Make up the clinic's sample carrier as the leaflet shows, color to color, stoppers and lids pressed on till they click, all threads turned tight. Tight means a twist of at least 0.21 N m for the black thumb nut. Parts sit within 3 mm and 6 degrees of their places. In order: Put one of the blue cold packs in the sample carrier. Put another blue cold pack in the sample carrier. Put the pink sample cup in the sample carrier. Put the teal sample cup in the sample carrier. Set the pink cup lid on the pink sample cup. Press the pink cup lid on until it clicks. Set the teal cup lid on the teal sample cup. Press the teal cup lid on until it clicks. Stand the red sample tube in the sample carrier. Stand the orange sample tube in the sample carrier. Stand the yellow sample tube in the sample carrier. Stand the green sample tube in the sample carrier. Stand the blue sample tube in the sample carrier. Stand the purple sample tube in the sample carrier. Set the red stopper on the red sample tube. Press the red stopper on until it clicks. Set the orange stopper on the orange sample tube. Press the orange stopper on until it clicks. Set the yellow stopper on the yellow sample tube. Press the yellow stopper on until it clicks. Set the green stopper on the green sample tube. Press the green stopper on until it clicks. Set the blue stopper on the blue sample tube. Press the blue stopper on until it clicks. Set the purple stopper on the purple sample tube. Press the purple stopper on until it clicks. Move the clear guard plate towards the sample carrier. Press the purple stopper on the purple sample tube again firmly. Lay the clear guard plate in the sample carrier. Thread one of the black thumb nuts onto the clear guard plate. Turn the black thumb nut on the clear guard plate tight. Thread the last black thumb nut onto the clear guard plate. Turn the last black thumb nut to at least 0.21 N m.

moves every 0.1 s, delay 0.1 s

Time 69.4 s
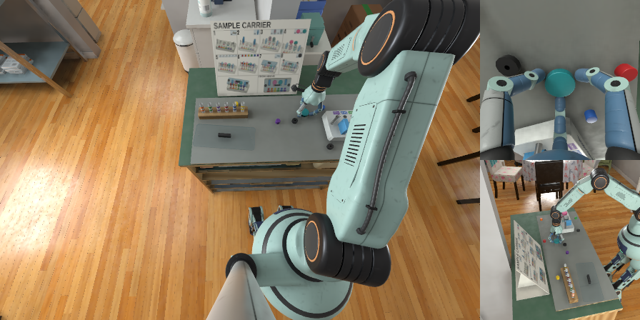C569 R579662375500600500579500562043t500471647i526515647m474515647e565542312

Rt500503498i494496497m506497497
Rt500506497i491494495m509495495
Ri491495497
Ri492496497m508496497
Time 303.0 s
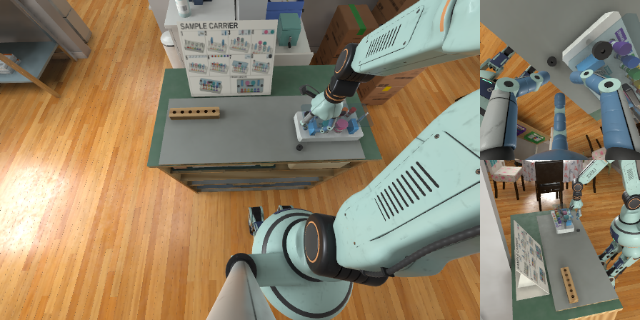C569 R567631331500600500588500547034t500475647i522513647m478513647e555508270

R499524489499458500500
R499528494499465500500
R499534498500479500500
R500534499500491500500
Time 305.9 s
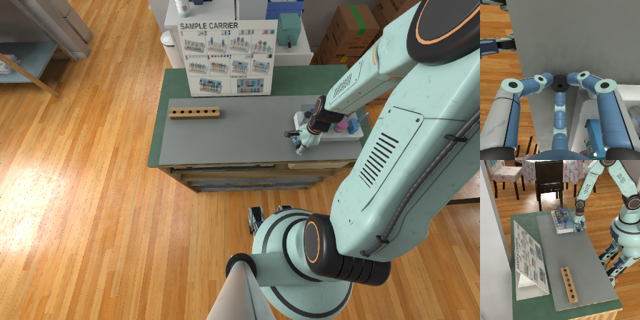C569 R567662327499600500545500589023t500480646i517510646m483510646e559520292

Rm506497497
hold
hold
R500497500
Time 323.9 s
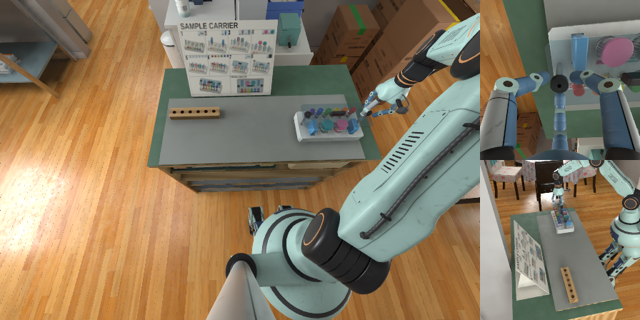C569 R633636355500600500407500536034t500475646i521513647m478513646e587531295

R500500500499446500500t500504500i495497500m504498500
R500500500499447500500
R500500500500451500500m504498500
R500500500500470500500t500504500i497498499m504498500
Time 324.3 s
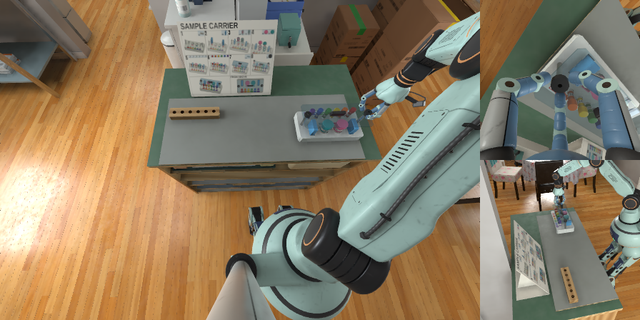C569 R633636355500600499410500457027t500478646i518511647m481511646e587531295

R500500500500489500500t500501500i497498499m502499500
Rt500505498i492494496m506496497
Rt500507497i488492494m510494495
R500500500500504500500t500507497i489492494
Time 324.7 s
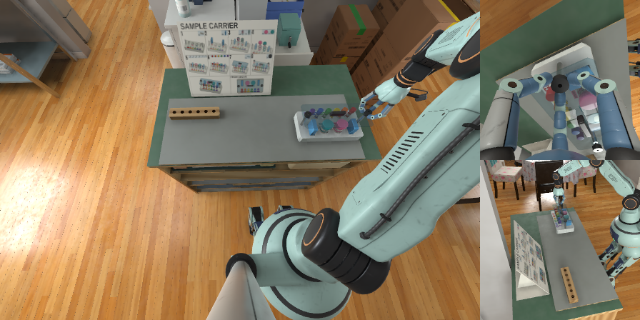C569 R633637355501600499419500441024t500479646i517511647m483510646e587531295

R500500500500523500500m509496496
R500500501501543500500i490493495
R500500501501552500500t500507497i489494495m508495496
R500500500500554500500t500508497i487494494m509493495
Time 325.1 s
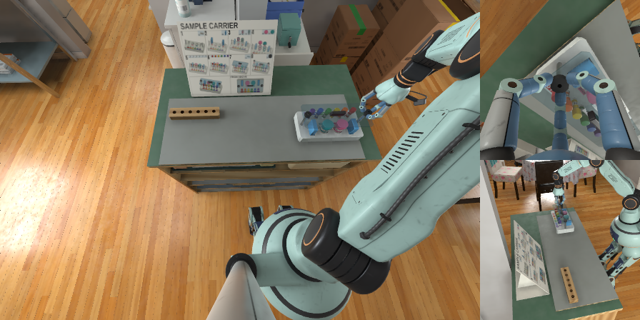C569 R633637355500600500402500481022t500480646i517509646m485510646e587531295

R500500500500554500500t500510496i485493493m510492494
R500500500500554499500t500510495i485493492m511492493
R500500500500553499500
R500500500500553500500
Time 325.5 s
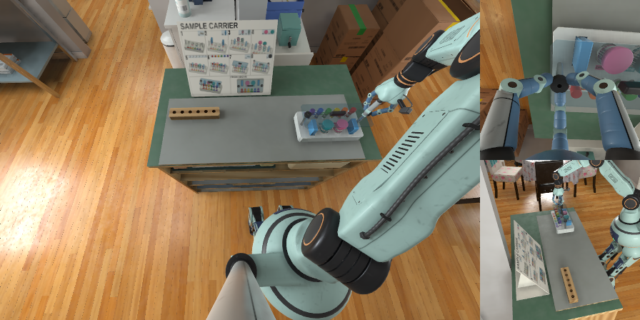C569 R633637355500600499419501559022t500480646i516509646m484509646e587531295

R500499500500554500500
R500499500500554500500
R500499500501554500500
R500499499501553500500
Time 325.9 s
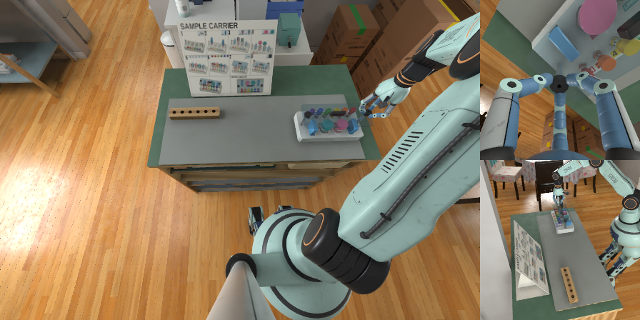C569 R633637355499600499488500599022t500480646i516509646m484509645e587532295

R499499499500554499500
R499499500500553499500
R499499500500553500500
R499499500501553500500
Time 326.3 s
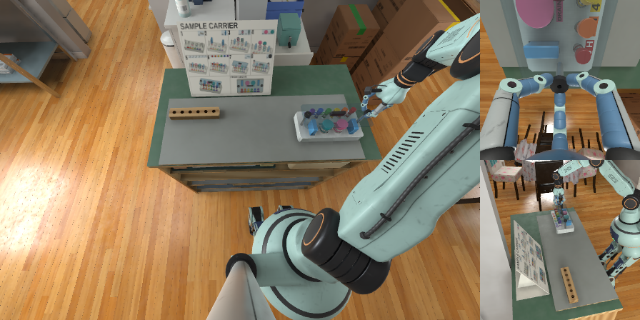C569 R633637355500600500564500577022t500480645i515510646m483509646e587531295

R499499500501554500500
R499499500500554500500
R499499500500553500500
R499499500500553499500
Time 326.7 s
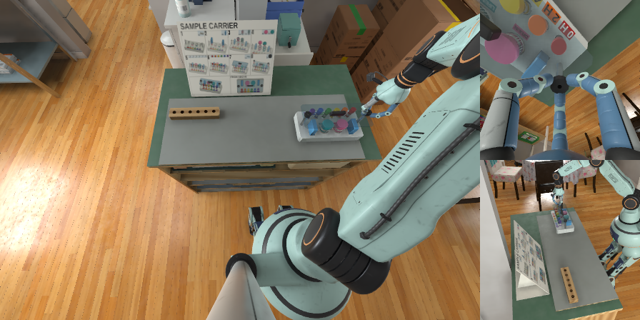C569 R633637355499600500600501505022t500480645i515510646m483510646e587531295

R499499500500553499500
R499499501500554500500
R499499501501554500500
R499499501501554499500
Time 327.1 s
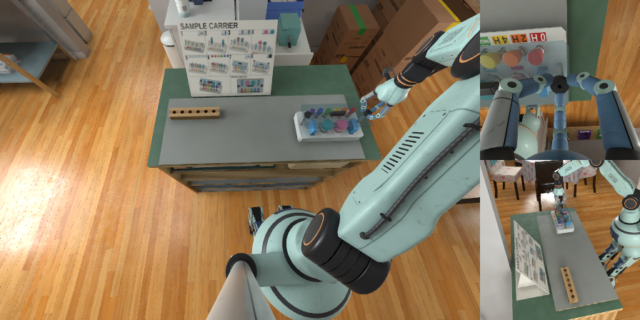C569 R633637355500600500572500430022t500481645i515510646m483510646e587531295

R499499501500553499500
R499499501500553500500t500507497i490493495m510494495
R499499501501553500500t500502499i496498498m503498498
R500499501500550499500t500499500i500501500m499500500
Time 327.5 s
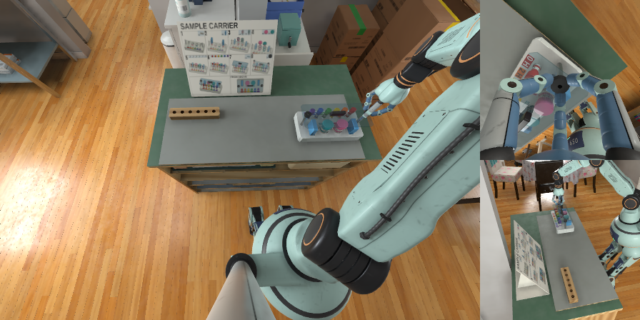C569 R633637354500600500498500400022t500480645i516510646m484510645e587531295

R500499501500531500500t500497500i502502500m497501500
R500500501500510500500
R500500500500502500500
Rt500501500m499500500
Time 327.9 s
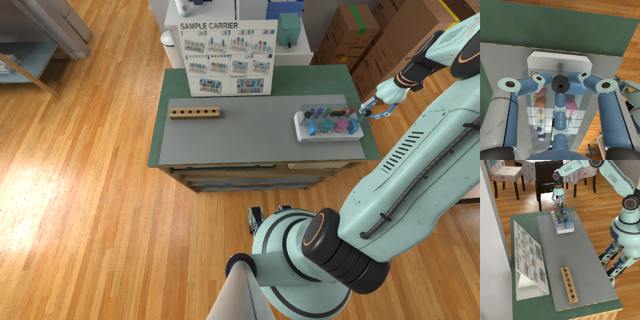C569 R633637355501600500461500408028t500478645i519512646m481511645e587531295

R500500499500496500500t500501500
R500500500500477500500
R500500500500457500500t500499500i502501500m499501500
R500500500500448500500t500497501i503501500m498501501
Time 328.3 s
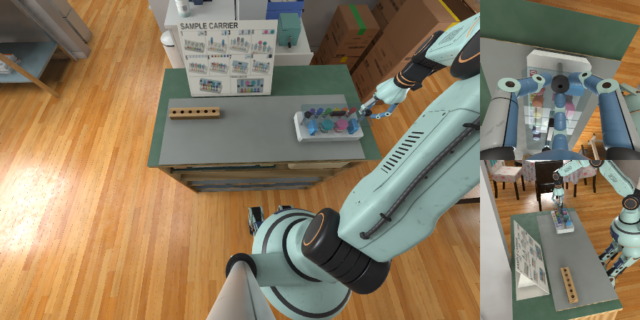C569 R633637355501600500484500401028t500478645i519512646m481511646e587531295

R500500500500447500500
R500500500500446501500m498501501
R500500500499446501500
R500500500499447500500t500499500
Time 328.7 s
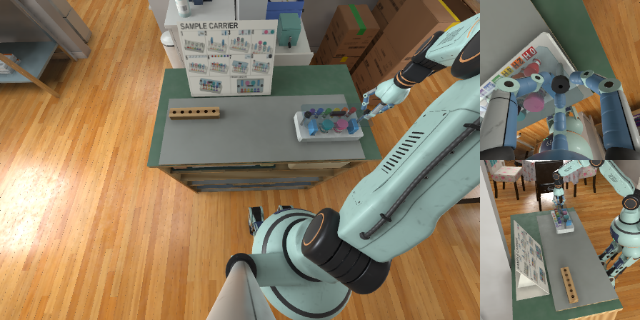C569 R633637355500600501561500421033t500476646i521513646m479512646e587531295

R500500500500447500500
R500500500500447501500
R500500500500446501500
R500500500500447500500
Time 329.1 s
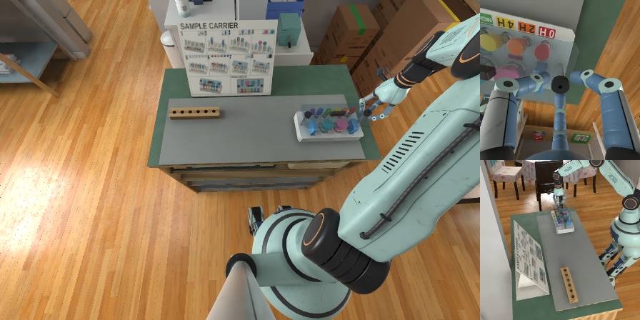C569 R633637355500600501600500490034t500475646i522513646m479513647e587531295

R500500500500446500500
R500500500499446500500
R500500500499447500500
R500500500500446501500
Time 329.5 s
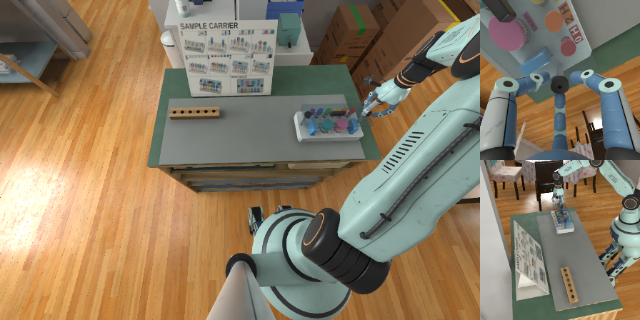C569 R633637355500600500575500566034t500475646i522513646m479513647e587531295

R500500500500447501500
R500500500500446500500
R500500500499446500500
R500500500499446500500
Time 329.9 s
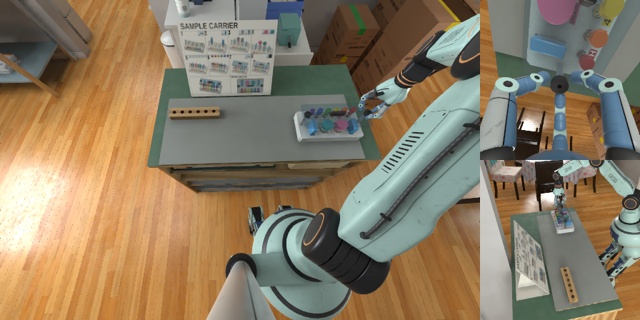C569 R633637355500600500502500600034t500475646i522513646m479513647e587531295

R500500500500447500500
R500500500500447501500
R500500500499447501500
R500500500500446500500
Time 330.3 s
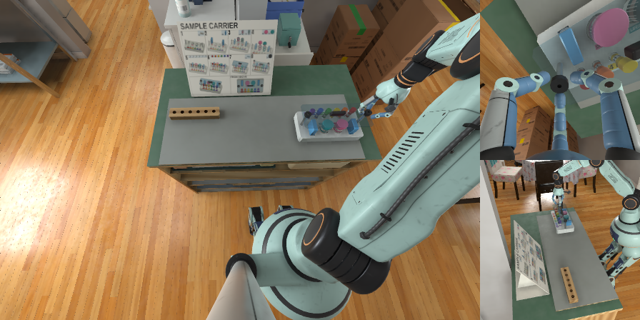C569 R633637355499600499429500570034t500475646i522513646m479513647e587532295

R500500500500447500500
R500500500500447500500
R500500500500447500500t500504500i496497500m504497500
R500500500500447500500
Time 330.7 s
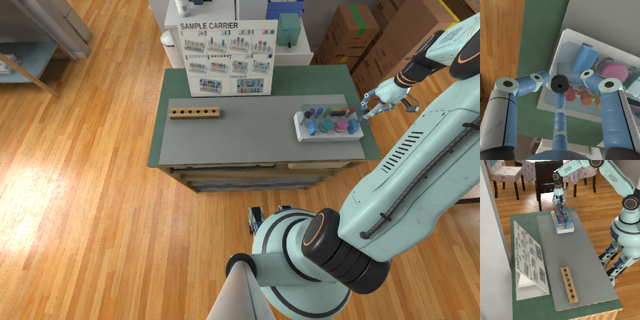C569 R633637355500600500400500496034t500475646i522513646m479512647e587531295

R499500500499450500500t500504501m504497500
R500500500500469500500t500504501i496498500m504498500
R500500500500490500500t500501500i498499499m502499499
Rt500504497i493495496m507496496
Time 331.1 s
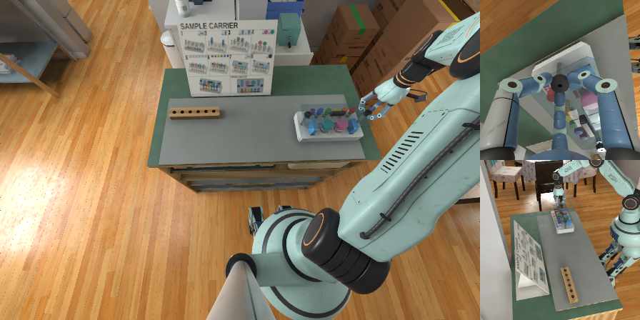C569 R633637355501600500419500441025t500480647i518511647m483510647e587531295

Rt500507496i490493494m511494494
R500500500500504500500i490494495m510495495
R500499500500523500500
R501499500500543500500
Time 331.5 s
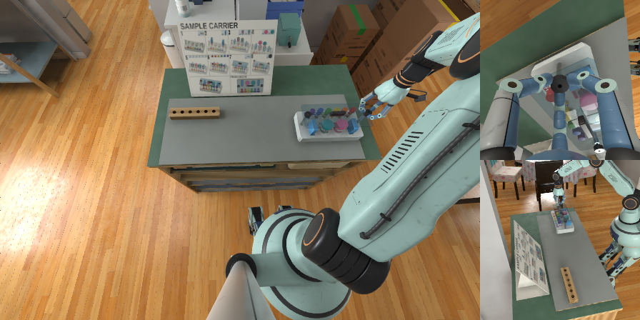C569 R633637354501600499415500447022t500480646i517510646m484509646e587531295

R501499500501552500500i489495495m510494495
R500499500501553499500t500509496i488494494m511493494
R500499500500554499500i486493493m512492493
R500499500500554500500t500510495m513492493
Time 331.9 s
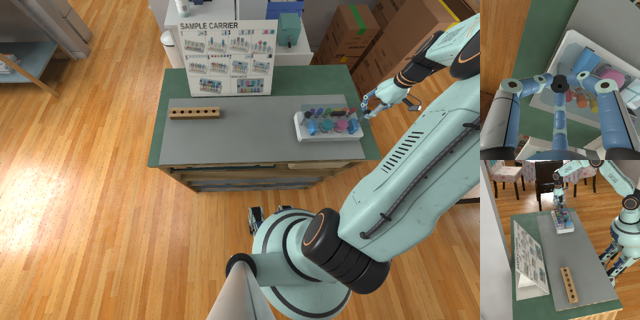C569 R633637355500600500402501522022t500480646i517510646m484509646e587532295

R500499500500554500500
R500499500500553500500
R500499500500553500500
R499499500501554500500
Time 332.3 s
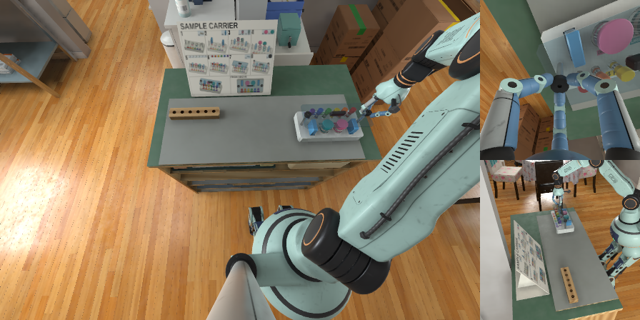C569 R633637355499600499449500586022t500480645i516510646m484509646e587532295

R499499500501553499500
R499499499500553499500
R499499500500553500500t500510496i488492494m513493494
R499499500500554500500
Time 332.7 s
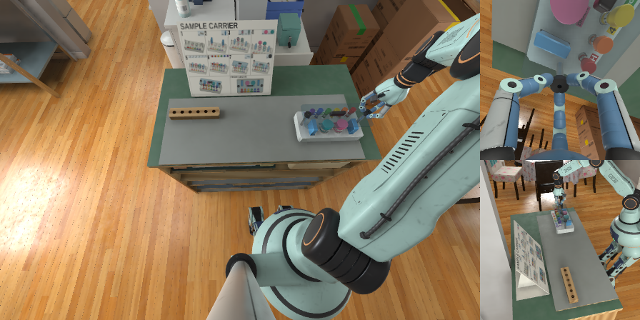C569 R633637355500600500528500596022t500480645i516510645m483508646e587532295

R499499500500554500500
R499499500501553500500
R499499500501553500500
R499499500500553500500
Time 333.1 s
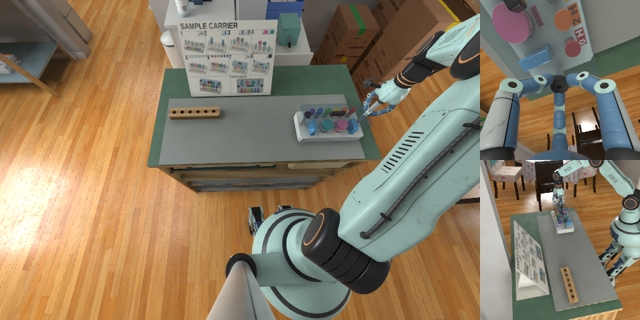C569 R633637355500600501590500545022t500481646i516510646m483509646e587531295

R499499501500553500500
R499499501500553499500
R499499501500554499500m514492493
R499499501501554500500
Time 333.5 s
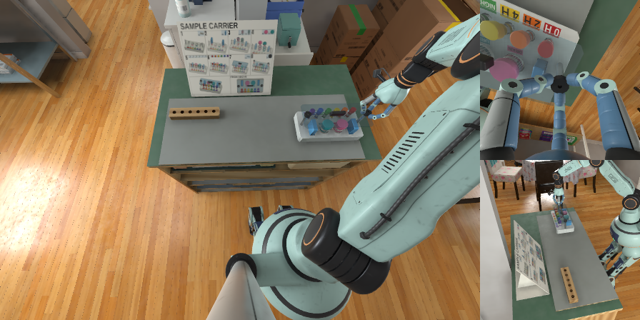C569 R633637355500600500594500466022t500481645i516510646m484509646e587531295

R499499501501553500500
R500499501500554499500
R500499501500554499500
R500499501501554500500t500507497i490494495m510494495
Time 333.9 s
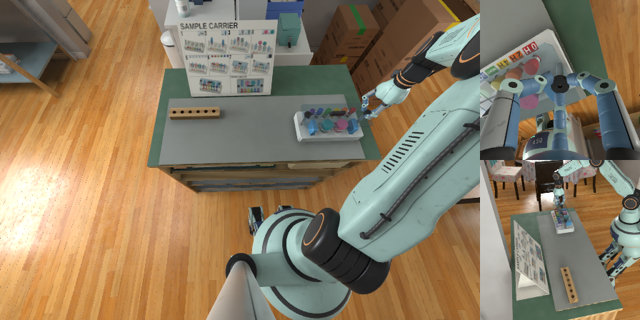C569 R633637354501600500538500408022t500481645i517510646m484509646e587531295

R500499501501553500500t500502499i496498498m503498498
R500499501500549499500t500499500i501501500m499500500
R500499501500531499500t500497500i503501500m497501500
R500499500500511500500t500496500i503502500m497501500
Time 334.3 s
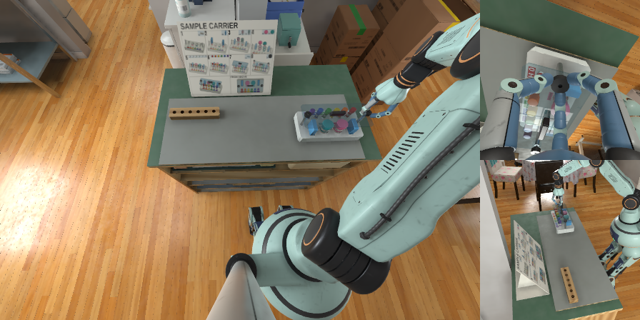C569 R633637355501600500466500406025t500480646i518511646m483511646e587531295

Rt500497500
Rt500499500m497502500
R500500500500496500500t500499500i501501500
R500500500500478500500t500499501
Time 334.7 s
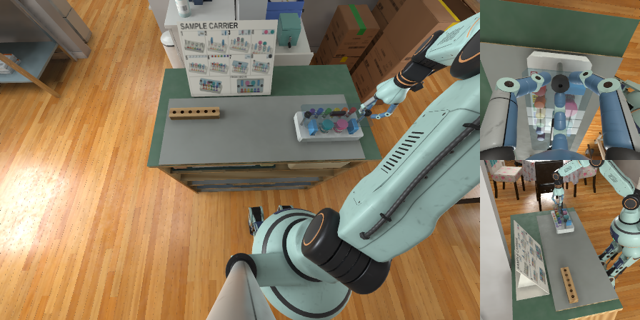C569 R633637355501600500463500407031t500477646i521512646m480512646e587531295

R500500500500459500500t500498501i501500500
R500500500500450500500i501500500
R500500500500448501500
R500500500499448501500
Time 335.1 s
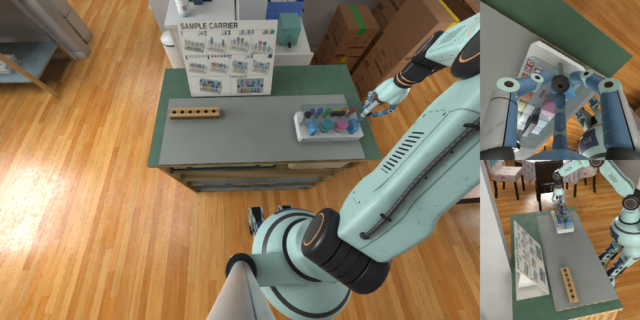C569 R633637355501600501524500403034t500475647i522512646m479513646e587531295

R500500500500448500500
R500500500500448500500
R500500500500449500500
R500500500500448501500
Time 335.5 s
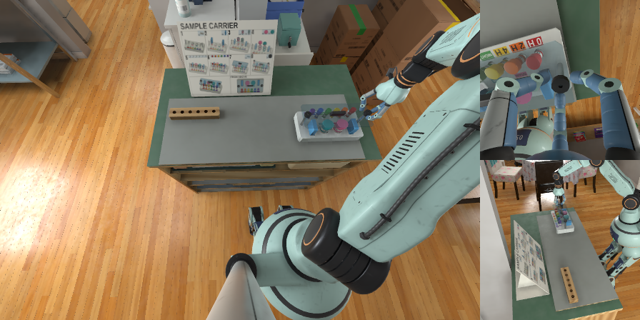C569 R633637355500600501586500449034t500475647i522513646m479513646e587531295

R500500500499448501500
R500500500499448500500
R500500500500449500500
R500500500500448501500
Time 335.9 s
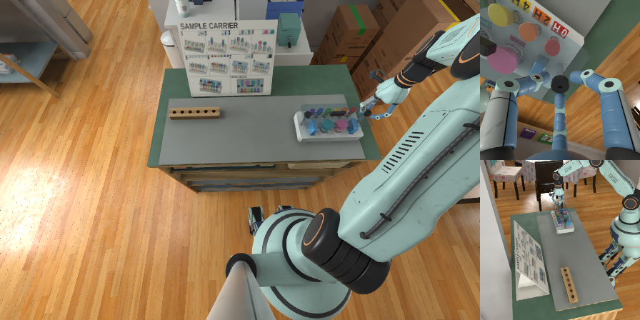C569 R633637355500600500597500525034t500475647i522513646m479513646e587531295

R500500500500448501500
R500501500500447500500
R500500500500448500500
R500500500499449500500
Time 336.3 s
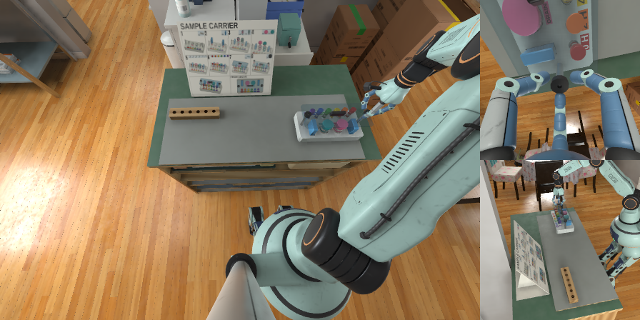C569 R633637355499600500550500587034t500475647i522513646m479513646e587531295

R500500500499448500500
R500500500500448501500
R500500500500449501500
R500501500500449500500
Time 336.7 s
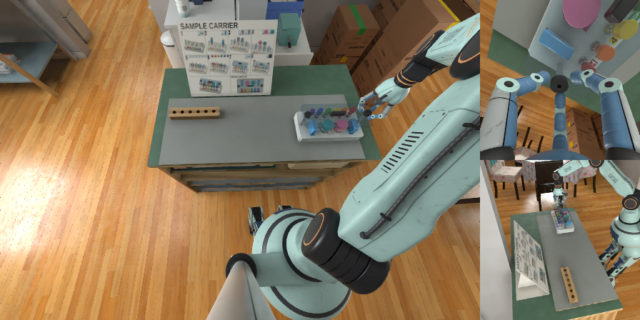C569 R633637355499600500474500596034t500475647i522513646m479513646e587532295

R500501500500447500500
R500500500500448500500
R500500500500449500500
R500500500499448500500
